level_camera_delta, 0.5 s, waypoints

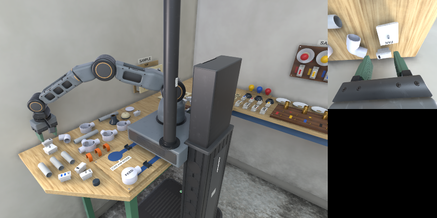R -576 554 780, -11 99 8, -54 1 -84, 54. Base. Camera 626, 0 46 89, 100 0 0

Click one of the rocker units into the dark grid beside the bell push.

R489536506500496501500
